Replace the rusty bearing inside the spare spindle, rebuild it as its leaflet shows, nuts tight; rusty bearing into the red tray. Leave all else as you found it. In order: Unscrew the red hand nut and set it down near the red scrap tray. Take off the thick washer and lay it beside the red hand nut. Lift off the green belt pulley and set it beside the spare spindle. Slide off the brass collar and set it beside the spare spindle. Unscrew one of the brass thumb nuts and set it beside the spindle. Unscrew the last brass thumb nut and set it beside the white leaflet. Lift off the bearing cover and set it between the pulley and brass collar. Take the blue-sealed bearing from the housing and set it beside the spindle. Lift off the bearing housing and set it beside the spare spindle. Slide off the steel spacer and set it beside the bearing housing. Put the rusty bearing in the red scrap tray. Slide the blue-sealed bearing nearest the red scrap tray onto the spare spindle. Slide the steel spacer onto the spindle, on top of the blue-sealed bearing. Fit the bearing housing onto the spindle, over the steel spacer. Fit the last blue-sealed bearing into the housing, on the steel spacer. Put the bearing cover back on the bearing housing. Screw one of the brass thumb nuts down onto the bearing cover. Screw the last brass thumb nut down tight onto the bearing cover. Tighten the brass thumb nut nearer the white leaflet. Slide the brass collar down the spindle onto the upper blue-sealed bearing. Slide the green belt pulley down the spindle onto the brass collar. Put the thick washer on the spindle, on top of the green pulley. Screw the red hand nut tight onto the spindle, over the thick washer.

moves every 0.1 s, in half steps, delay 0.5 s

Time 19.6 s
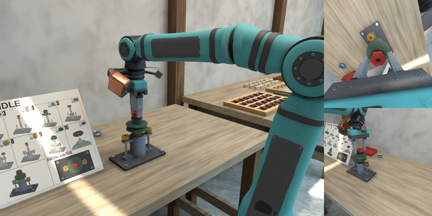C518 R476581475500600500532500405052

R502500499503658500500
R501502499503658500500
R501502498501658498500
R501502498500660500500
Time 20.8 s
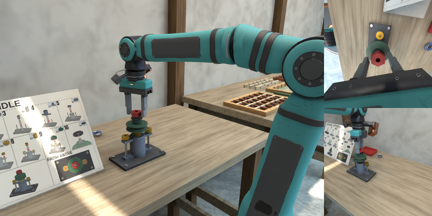C518 R476581475500600500417500556052

R500500498500554500460
R500500500498522500460
R502500500498506500460
R502500498500502500490
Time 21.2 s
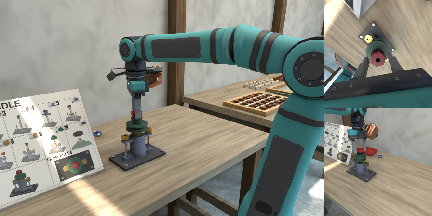C518 R476581475500600500485500599052

R502500498500482500490
R502500498500440500490
R502500498500396500500
R502500498500364500500
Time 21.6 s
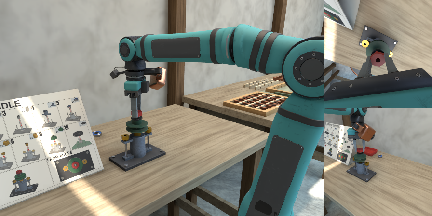C518 R476581475500600500518500598036

R502500498500348500500
R500500498500342500500
R501500498500342500500
R501500498500342500500
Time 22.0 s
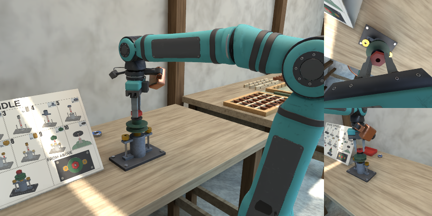C518 R476581475500600500505500600035

R501498499500342500500
R502498499500340500500
R502498499500340500500
R500498500500340500500
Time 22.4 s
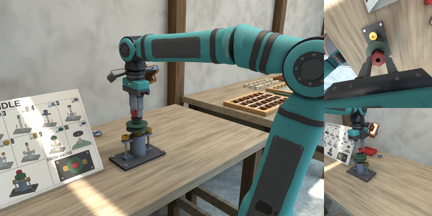C518 R476581475500600500434500575035

R500496500500340500500
R500496500500340500500
R500496500500342500500
R500496500500342500500
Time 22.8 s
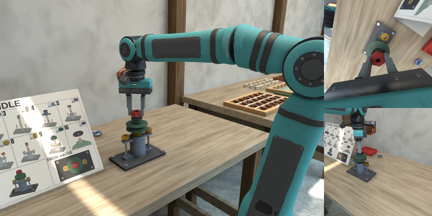C518 R476581475500600500400500502035

R500496500500342500500
R500496500500340500500
R500496498500340500500
R500496498500340500500
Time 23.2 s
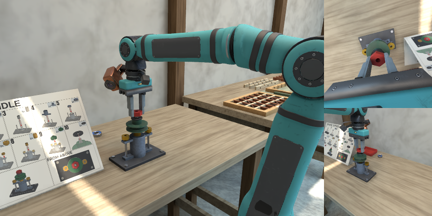C518 R476581475500600500432500427035

R500496498500340500500
R501496498500340500500
R501496498500340500500
R500496497500342500500
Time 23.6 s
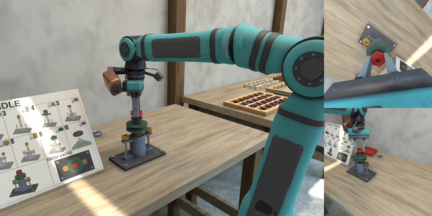C518 R476581475500600500508500400035

R501496497500342500500
R499496498500352500500
R500496498500392500500
R500496498500436500500
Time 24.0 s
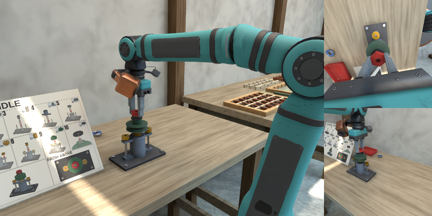C518 R476581475500600500579500439035

hold
hold
hold
hold
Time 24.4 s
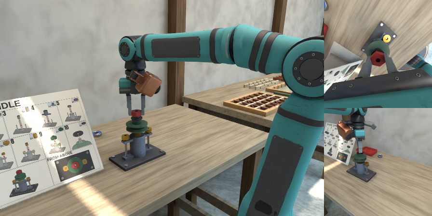C518 R476581475500600500599500515035

R501496498500500500517
hold
hold
hold
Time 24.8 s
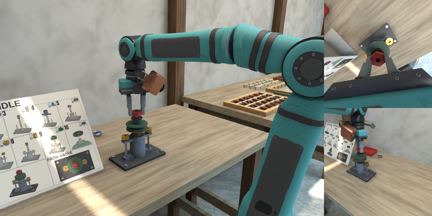C518 R476581475500600500594500533035

R501500498499510502500
R501500498499550502500
R501500498500596500500
R502502499500632500500
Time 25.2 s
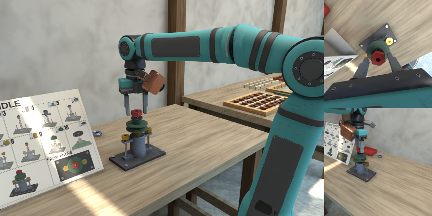C518 R476580475500600500594500533052

R502502500500650500500
R502502500500656500500
R502502500500658500500
R501502497500660500500
R500500497500660500500
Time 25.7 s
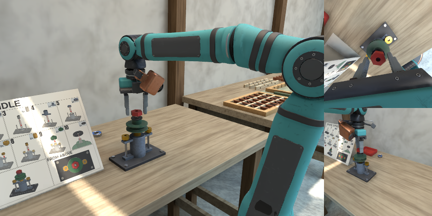C518 R476580475500600500599500515052

R501500498502660501500
R501500498502658501500
R501502498502658501500
R500502498500658500500
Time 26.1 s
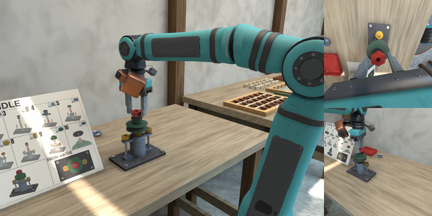C518 R476580475500600500580500440052

R500502500500660500500
R502500499501660502500
R502500499501660502500
R501500499503658500500
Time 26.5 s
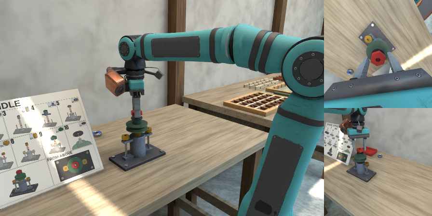C518 R476580475500600500510500400052

R501502498501658498500
R501502498501658498500
R500502498500660500500
R500500498500660500500
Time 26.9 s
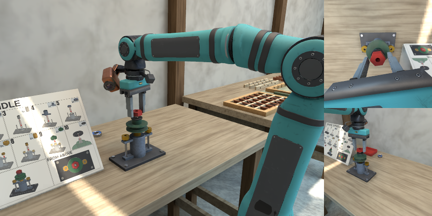C518 R476581475500600499433500426052

R502500500500660500500
R502500499500658500500
R502502499502658499500
R501502499501658499500
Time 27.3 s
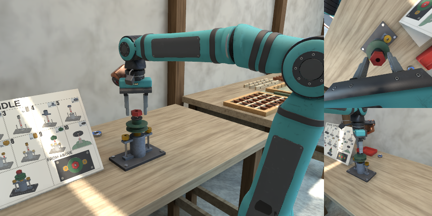C518 R476581475500600500400500499052

R501502498501654498500
R501500498500618500500
R500500498500572500460
R500500500500532500460
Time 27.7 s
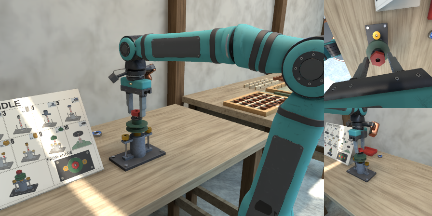C518 R476581475500600500432500573052

R500500500500510500460
hold
R500500498500496500500
R500500498500458500500
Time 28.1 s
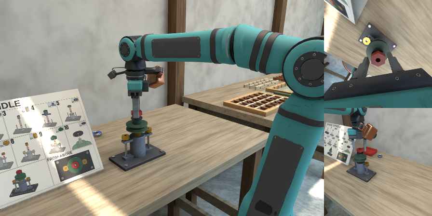C518 R476581475500600500505500600052

R500500498500414500500
R500500498500374500500
R500500498500352500500
R500500498500344500500
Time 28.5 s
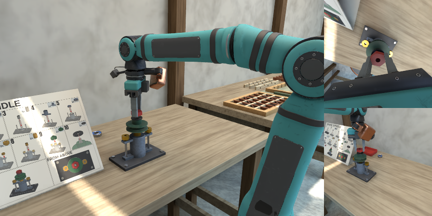C518 R476581475500600500518500598035

R501500498500340500500
R501500498500340500500
R501500499500340500500
R502498499500340500500
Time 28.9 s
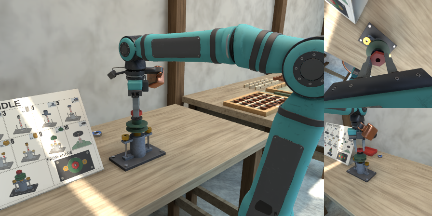C518 R476581475500600500487500599035

R502498499500340500500
R500498498500340500500
R500498498500340500500
R500496498500340500500
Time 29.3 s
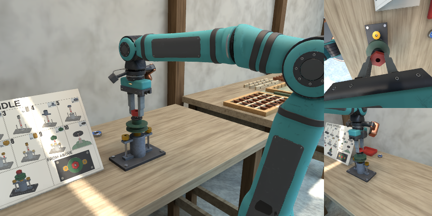C518 R476581475500600500419500558035

R501496498500340500500
R501496498500342500500
R501496499500342500500
R502496499500342500500
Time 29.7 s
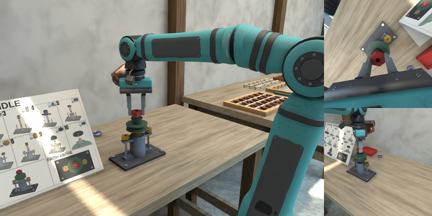C518 R476581475500600500402500479035

R499496498500340500500
R500496498500340500500
R500496498500340500500
R501496498500340500500
